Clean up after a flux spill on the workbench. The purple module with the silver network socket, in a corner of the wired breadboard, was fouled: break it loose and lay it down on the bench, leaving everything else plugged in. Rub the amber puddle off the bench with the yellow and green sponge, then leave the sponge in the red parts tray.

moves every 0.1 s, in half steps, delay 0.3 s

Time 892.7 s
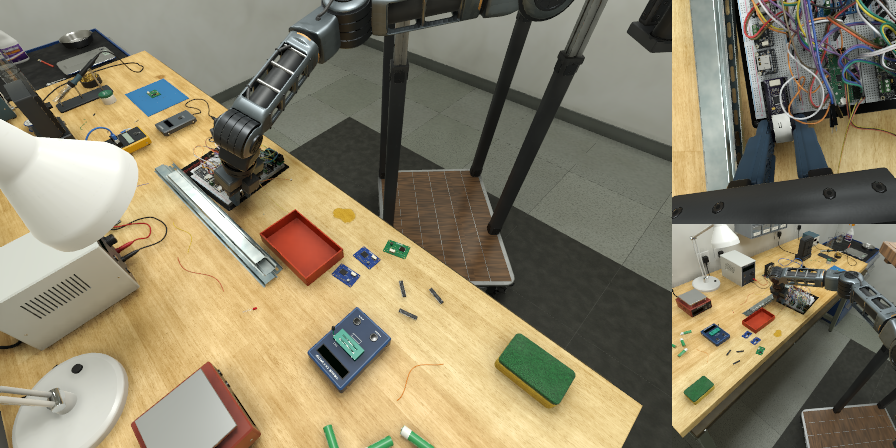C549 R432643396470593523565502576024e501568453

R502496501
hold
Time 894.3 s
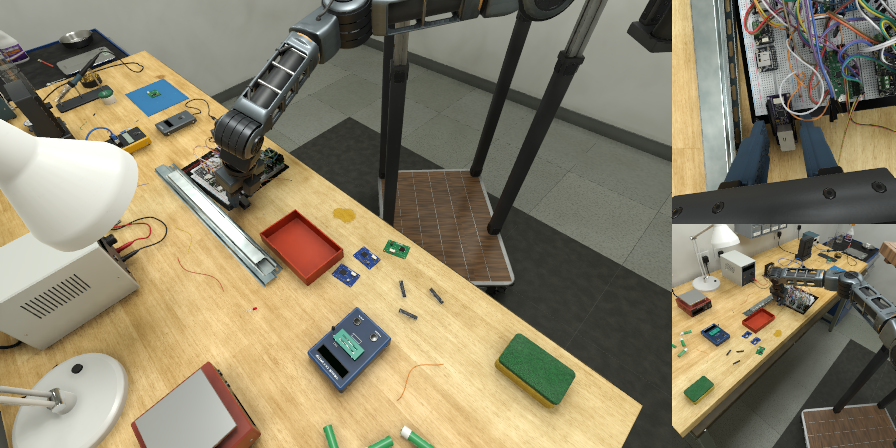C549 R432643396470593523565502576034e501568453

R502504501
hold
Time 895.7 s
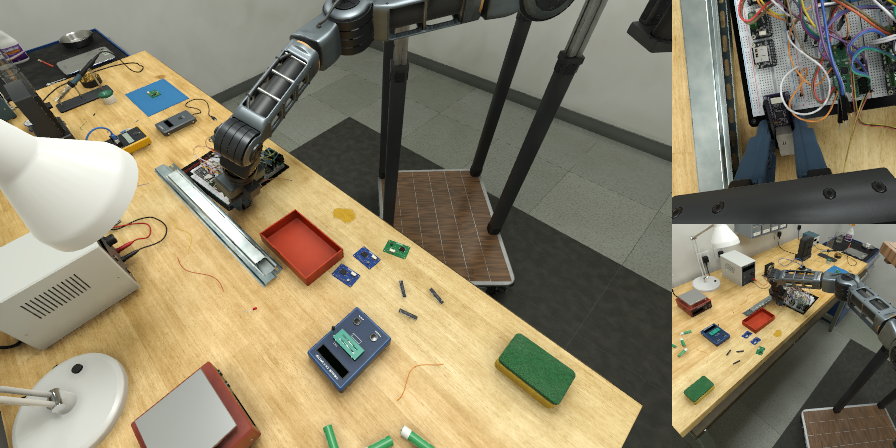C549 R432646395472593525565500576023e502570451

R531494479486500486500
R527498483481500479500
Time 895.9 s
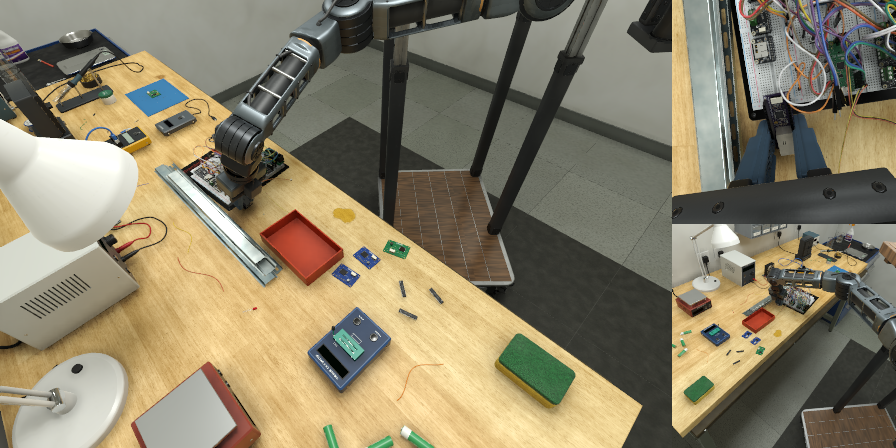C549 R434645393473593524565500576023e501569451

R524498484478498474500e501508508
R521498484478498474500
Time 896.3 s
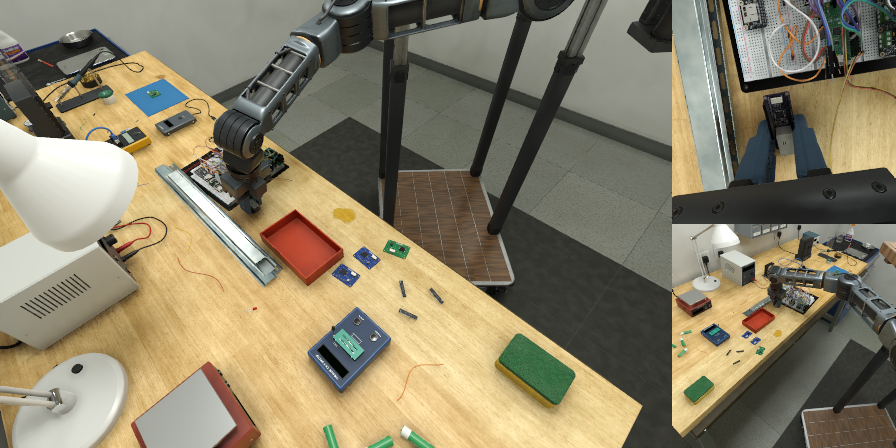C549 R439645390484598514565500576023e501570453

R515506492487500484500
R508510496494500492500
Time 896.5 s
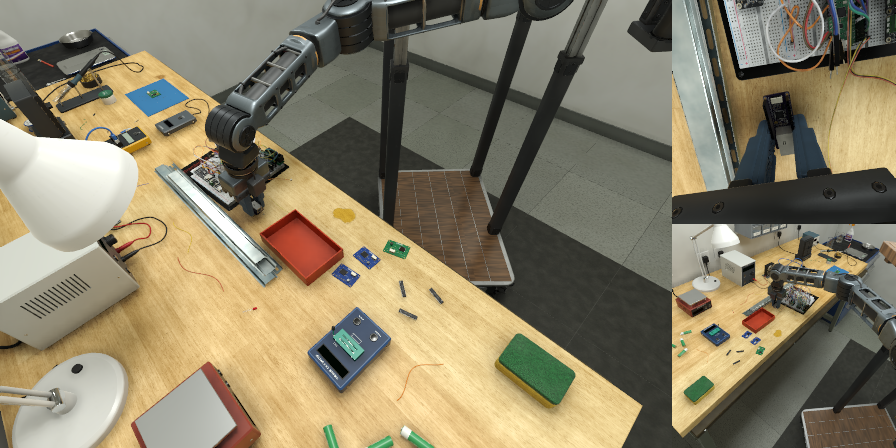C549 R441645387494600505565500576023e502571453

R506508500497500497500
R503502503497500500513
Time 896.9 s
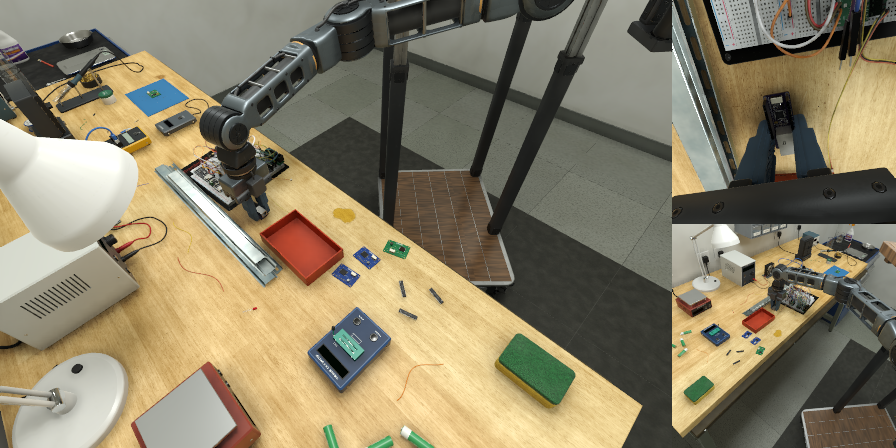C549 R444647386504600497565500576023e502575454

hold
hold
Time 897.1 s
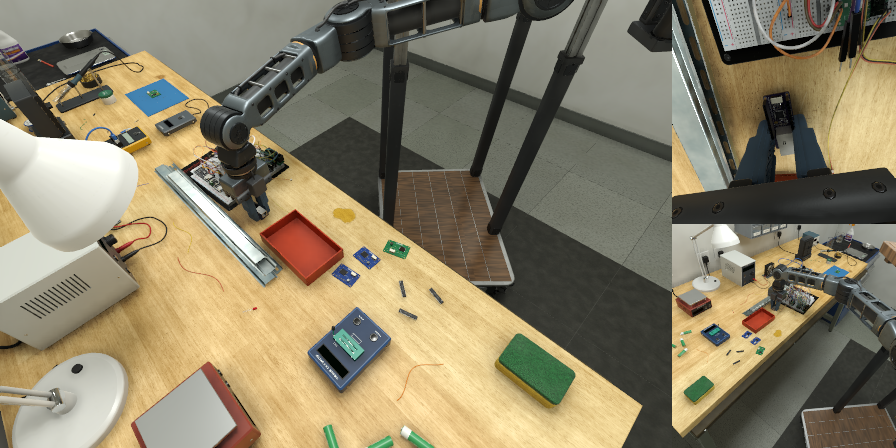C549 R444647386504600496565501576023e502576454

R502498501
hold
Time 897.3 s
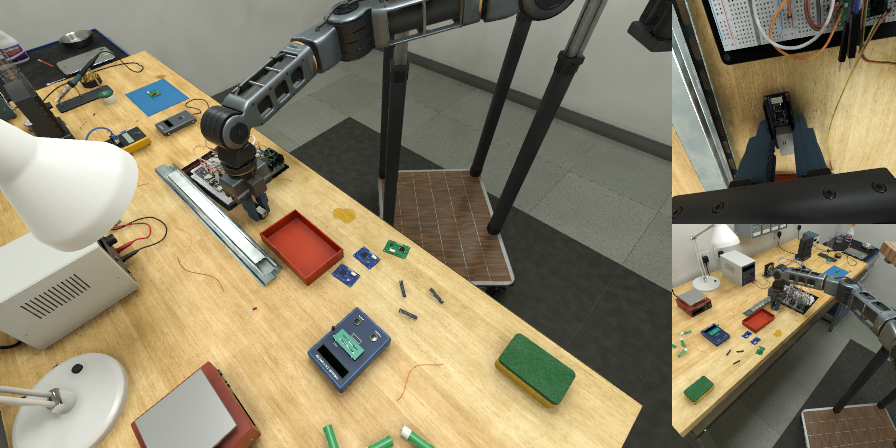C549 R444647386504600496565501576024e502576454

hold
R502476501
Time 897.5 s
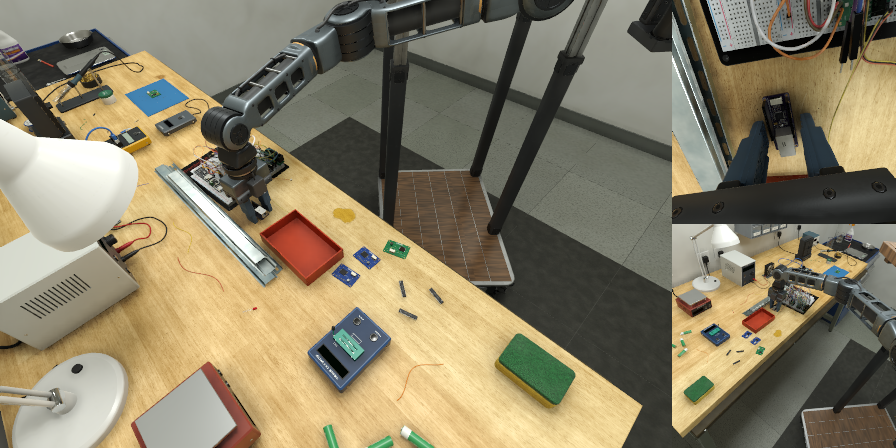C549 R444648386504600496565501576036e502576454

R502452501
R500430503
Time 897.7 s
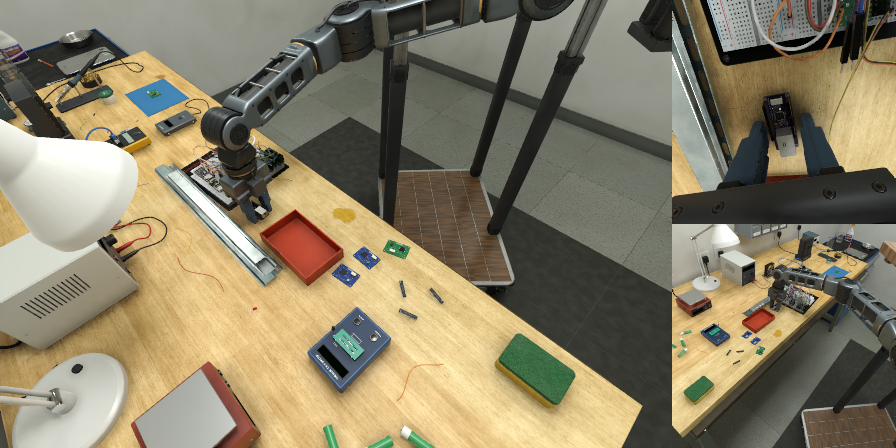C549 R444648386504600496565501576036e502576454

R504418501500500500540e495454509
R512414495500500500540e495450506
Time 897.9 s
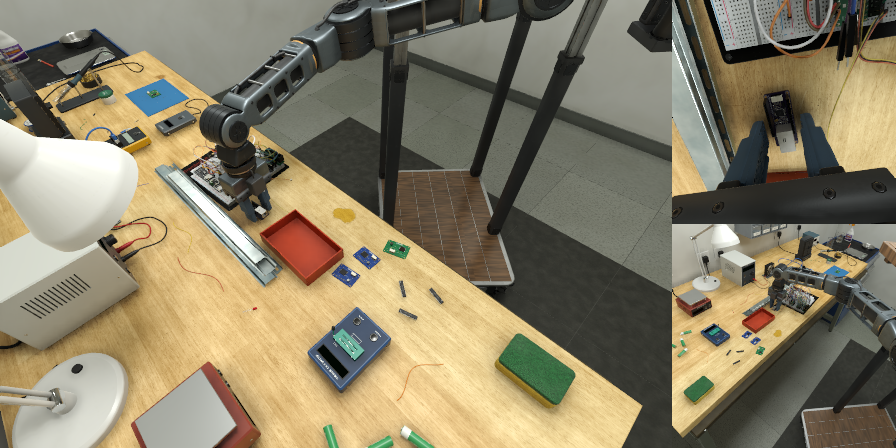C549 R444645386504600496565501576036e502575454

R527422483500500500540e498458506
R550446466502502501540e497470497
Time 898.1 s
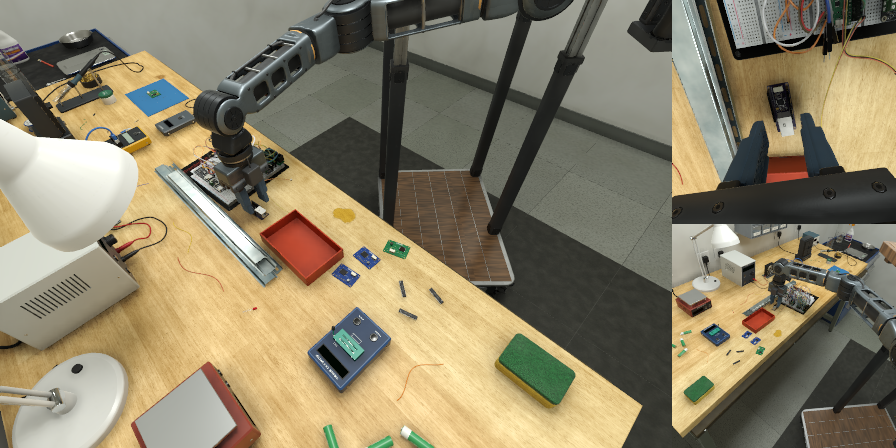C549 R444637386504600496565501576036e502572455

R570470451502502501540
R583490442501502498536
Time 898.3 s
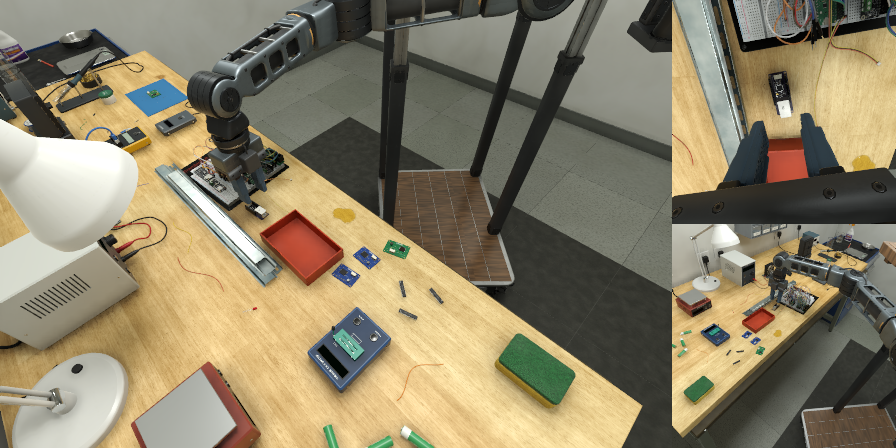C549 R445628384504600496565501576040e501566456

R587494440500502500500
R588500438500502500500e501500474
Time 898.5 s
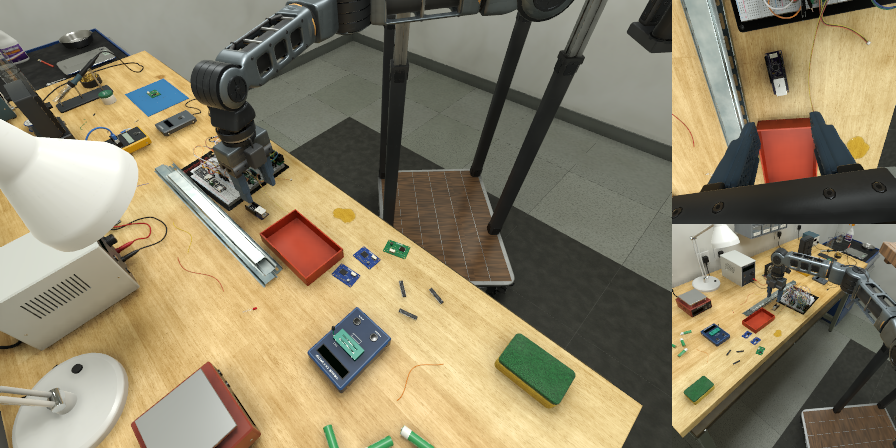C549 R452624380503600496565501576058e501563457

R588500436500502500500e501496464
R587500437502502501500e504498464
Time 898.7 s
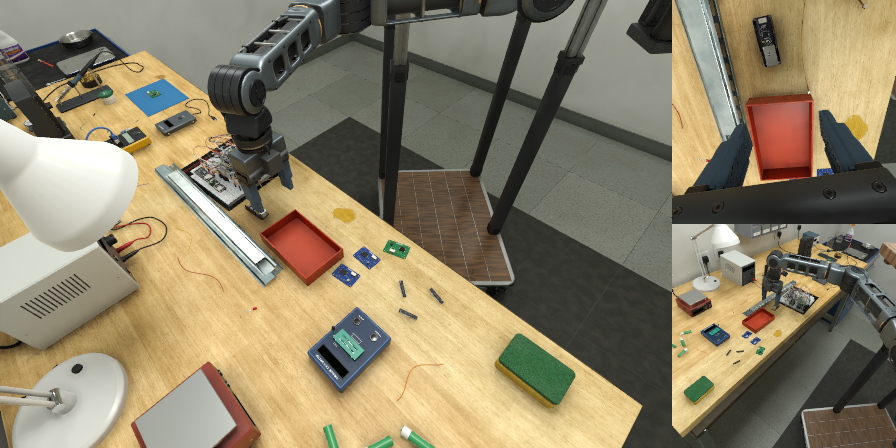C549 R461623373503600497566500575076e501563456

R588500438502502501500e505500457
R590496437500502500500e506498453
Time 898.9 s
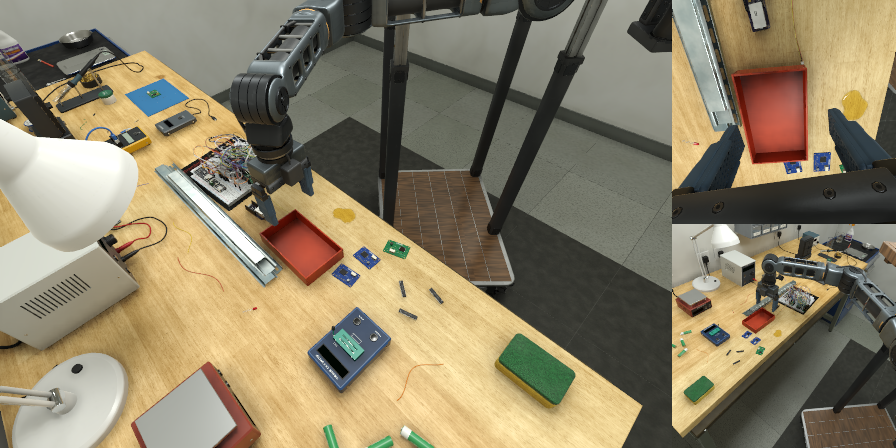C549 R470624366503600497566500575089e501563454

R590500437500502500500e508502444
R587500437500502500500e510504441
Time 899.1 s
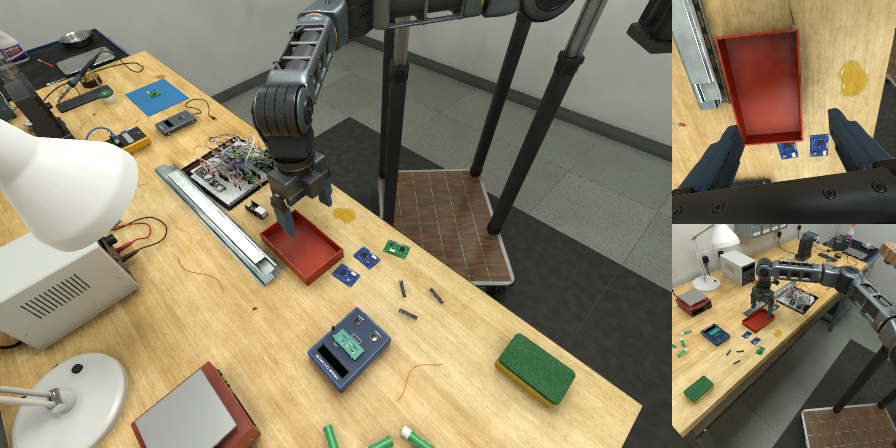C549 R480624359502600498567500574089e501562449

R587498437500502500500e513500438
R588500438500504500500e516504438
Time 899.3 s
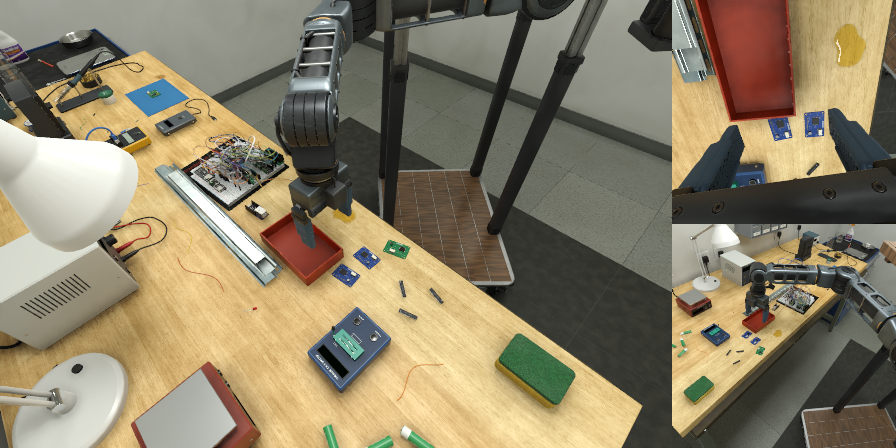C549 R489625352502600498568500574089e502562444

R590498437e519502430
R590496437500502503500
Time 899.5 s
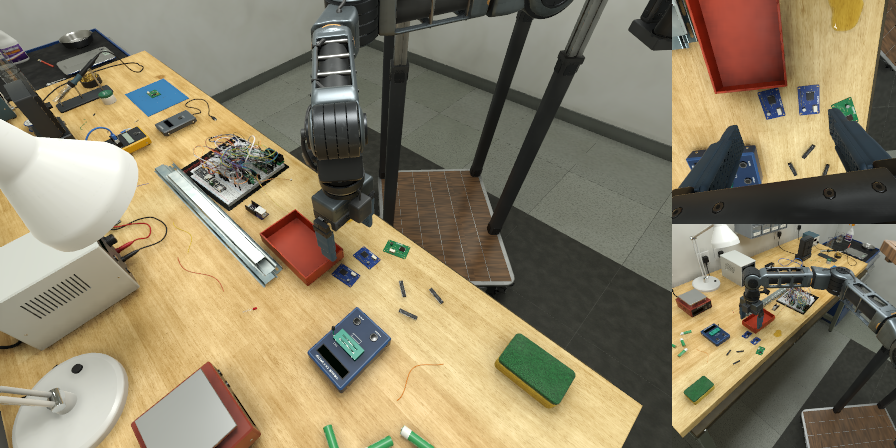C549 R499625345502600498568500573089e503562438

R588502438502502501500
R587498437500502500500
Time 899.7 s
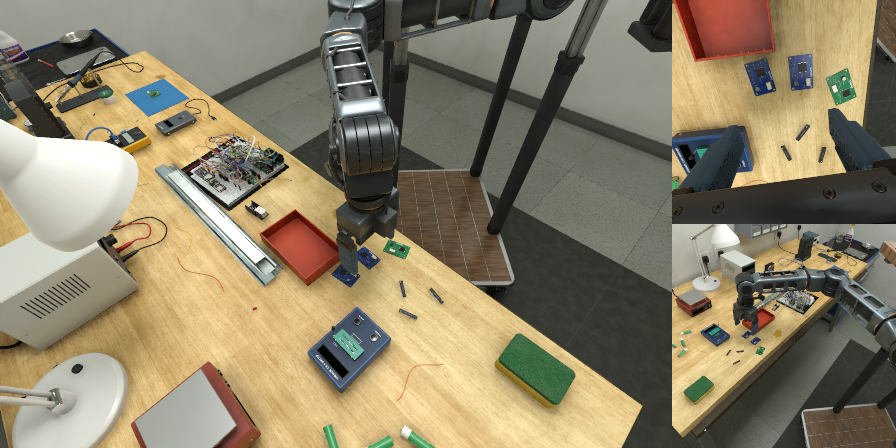C549 R508625338502600498569500572089e505563432

R586500439500502500500e535498427
R588500438502502501500
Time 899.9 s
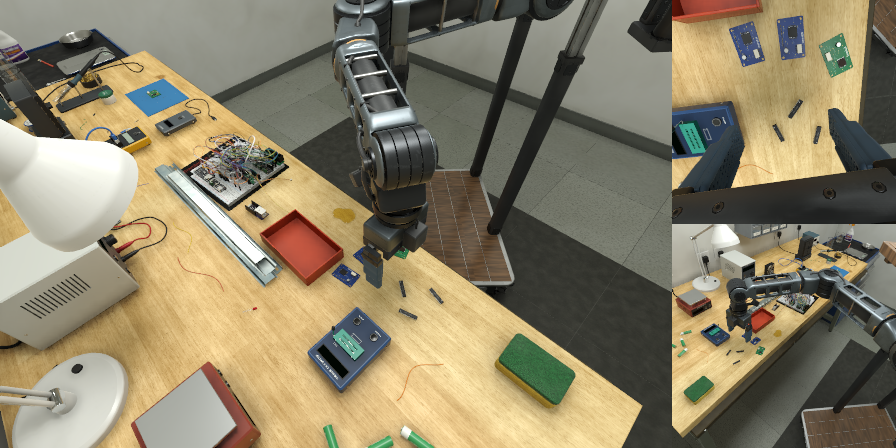C549 R518625331501600499570500572089e507562424

R587498437
R590498437499502502500
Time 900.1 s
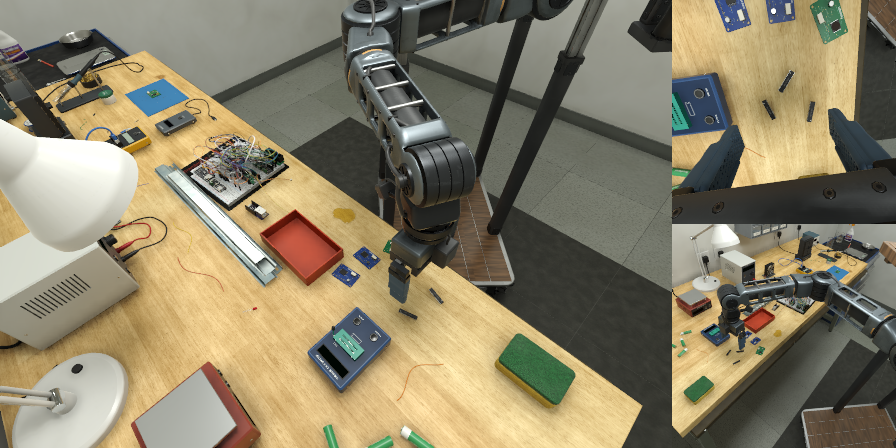C549 R527626324501600499570500571089e511563416

R587500437499504502500e554500430
R584500440e559500427
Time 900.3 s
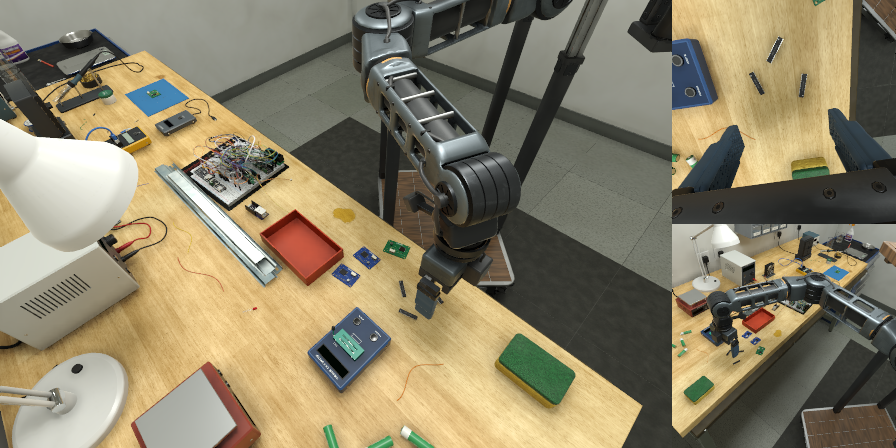C549 R537626317501600500571499570089e515563408

R578498445500502500500e559500432
R562498458
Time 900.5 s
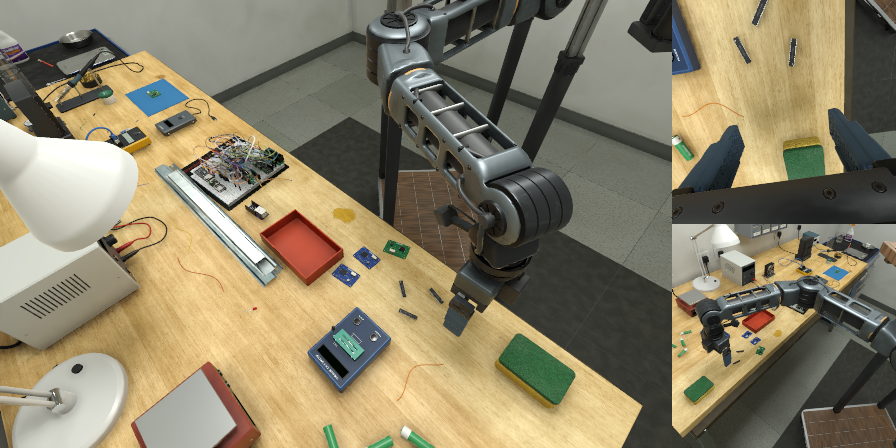C549 R547626310500600500572500570089e521564400

R540496471
R519496487
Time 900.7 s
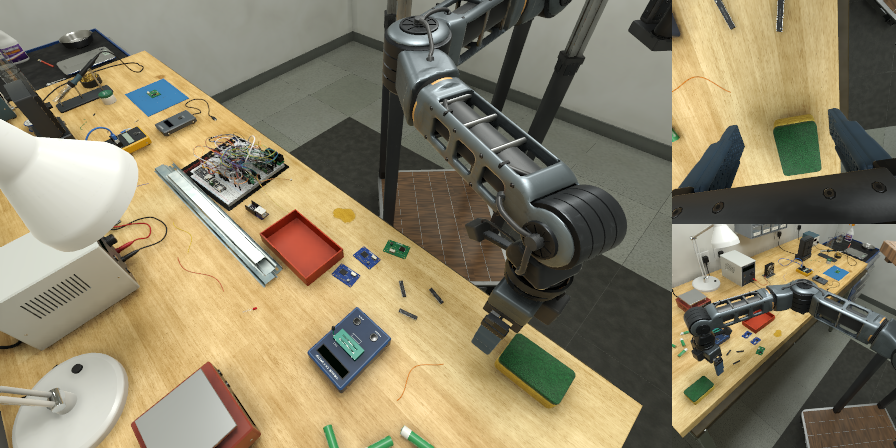C549 R557627302500600500573499569089e530563388

R507498498500500500500
R500496503
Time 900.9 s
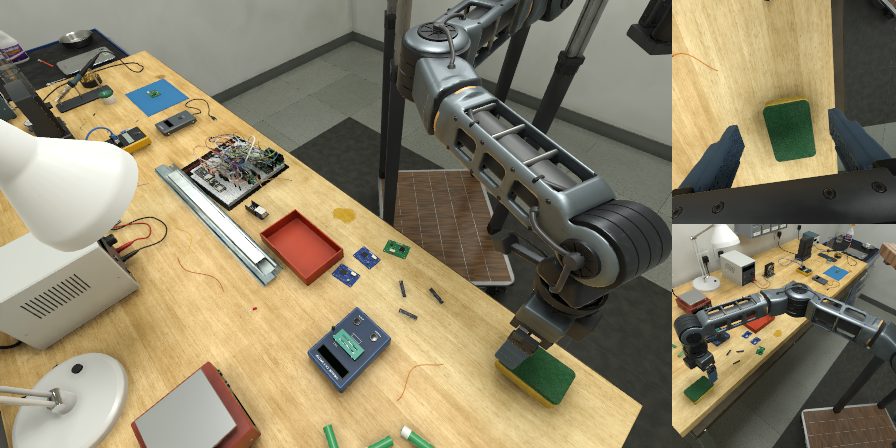C549 R562627299500600500573499569089e534564385

hold
hold
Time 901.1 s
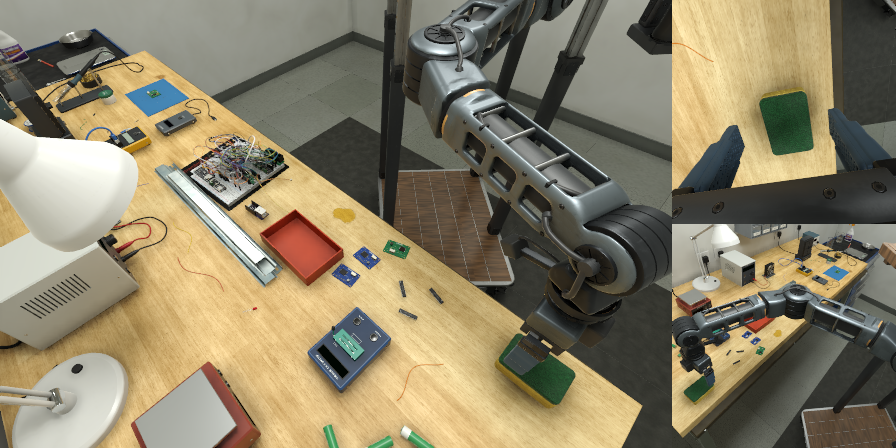C549 R563627298500600500573499569089e535564384

R502496501
R504502498499500502494
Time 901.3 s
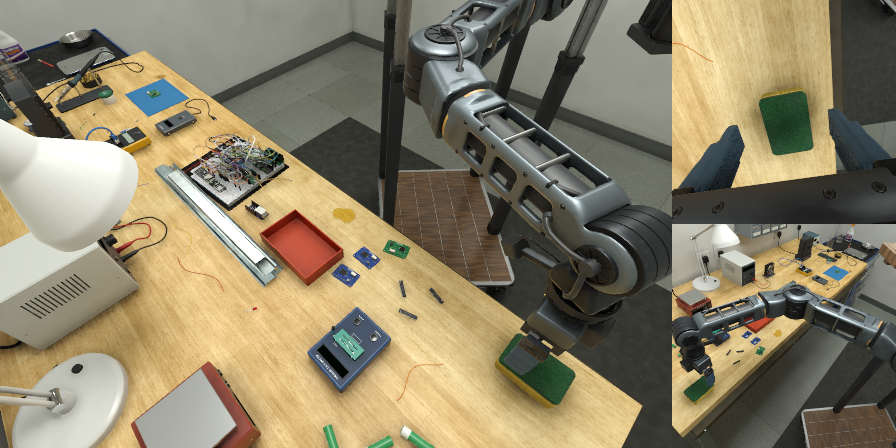C549 R563627298500600501573499569089e535564384

R509514492
R513530488
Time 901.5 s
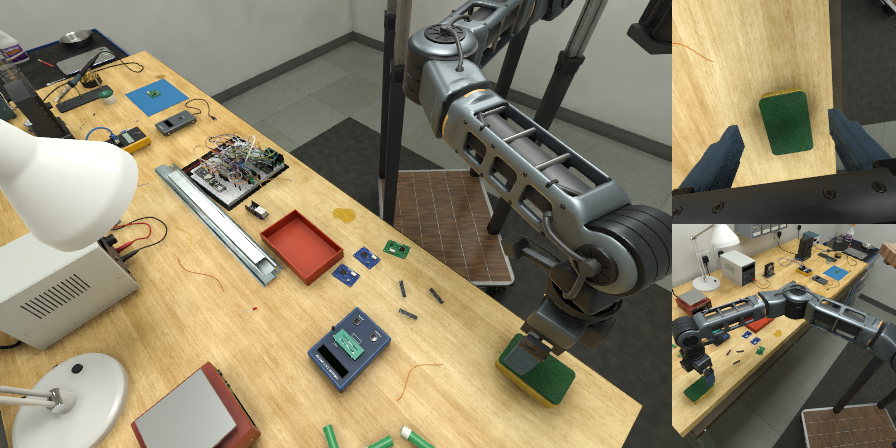C549 R563627298500600500573499569089e535564384

R518544484
R518550484e525524482
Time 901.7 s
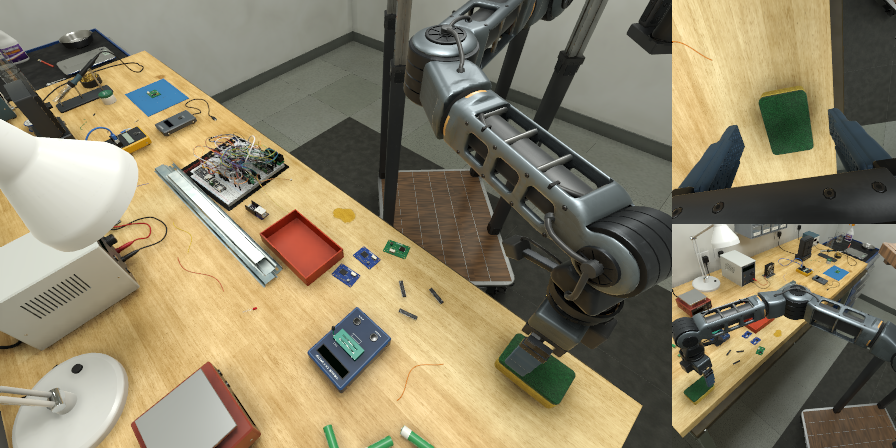C549 R564628298500600500573500569089e535564384

R513548490
R507542495
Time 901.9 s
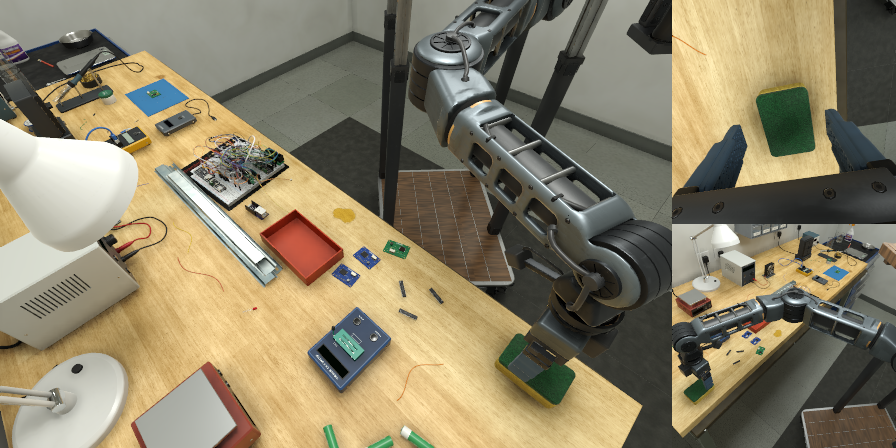C549 R565632296500600500573500569083e537566382

R503534500
R502522501
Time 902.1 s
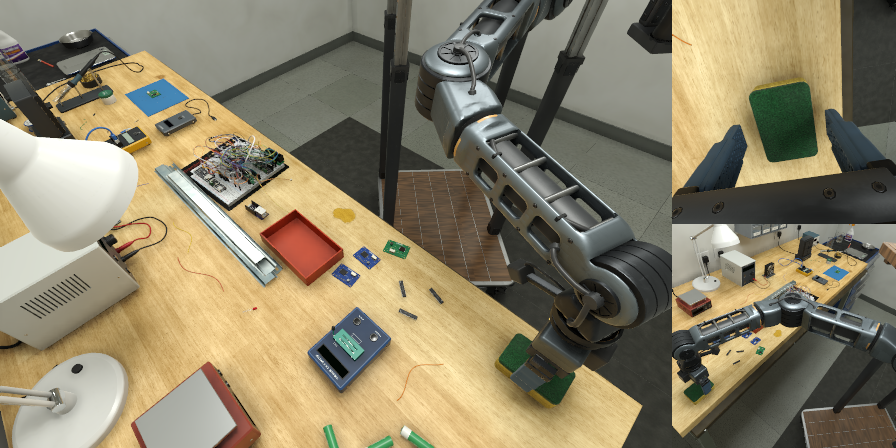C549 R567638294500600500573500569083e540569380

hold
hold
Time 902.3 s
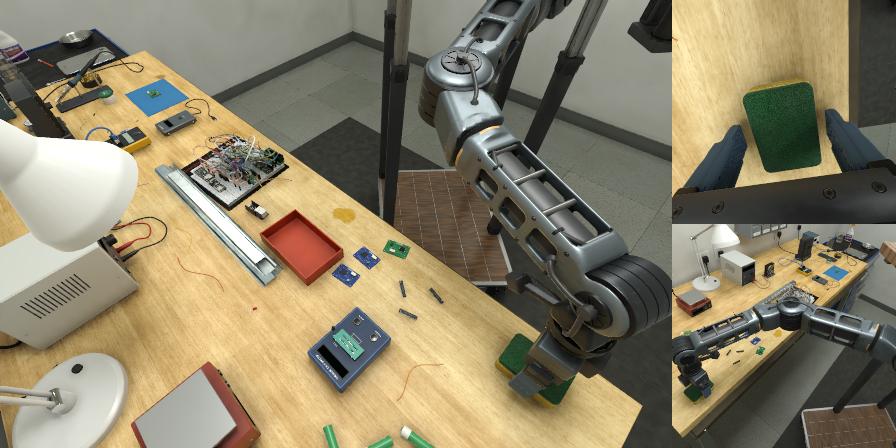C549 R567643294500600500573500569083e541571380

hold
hold
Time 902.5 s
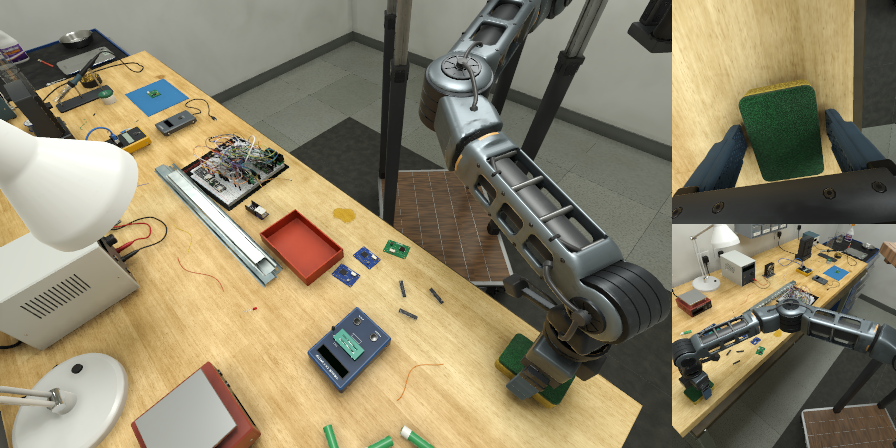C549 R567645294500600500573500569083e542573379

hold
hold
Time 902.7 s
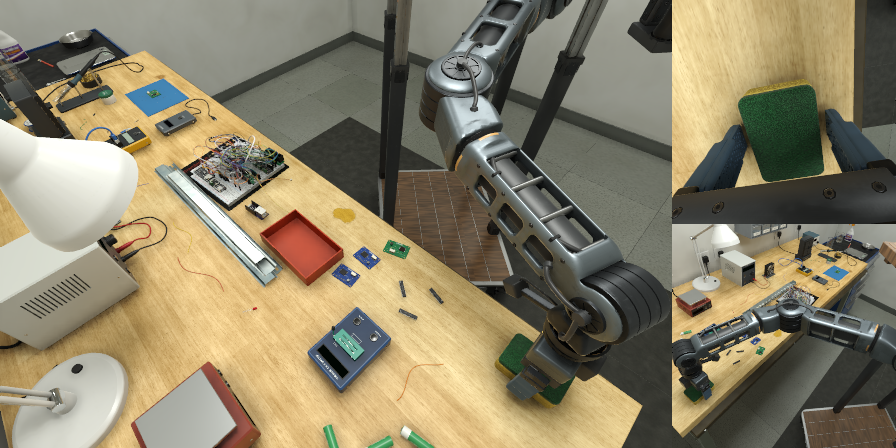C549 R567645294500600500573500569083e542573379

hold
R499496502500500500460
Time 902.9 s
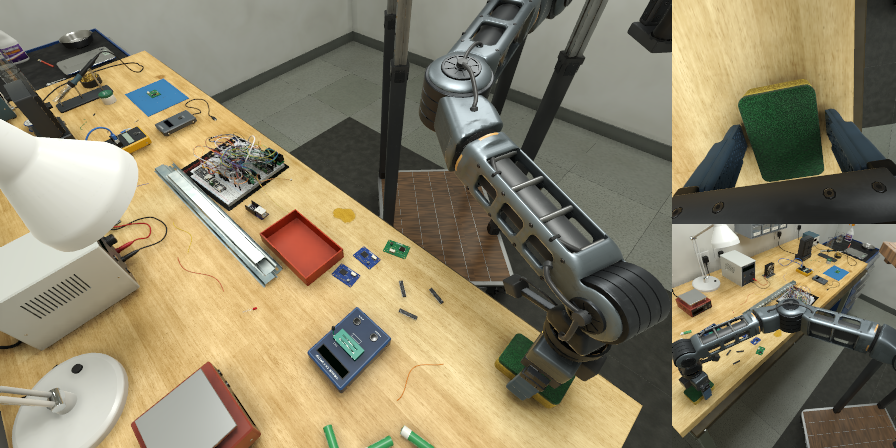C549 R567645294500600500573500569083e542573379

hold
hold
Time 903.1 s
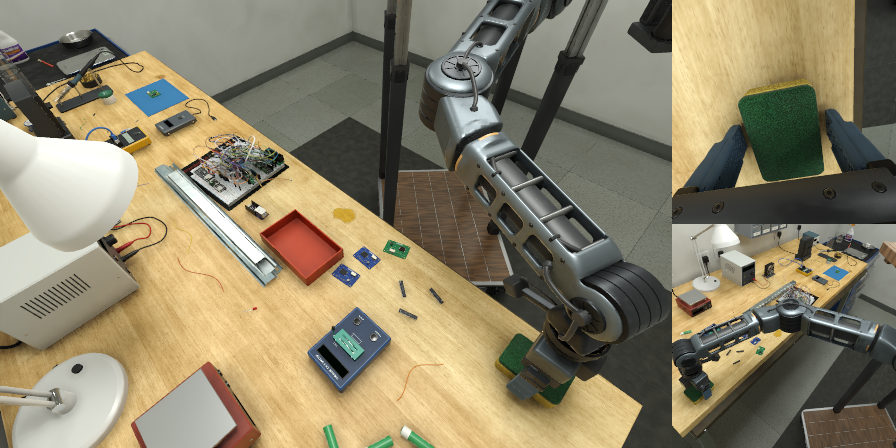C549 R567645294500600500573500569083e542573379

hold
hold
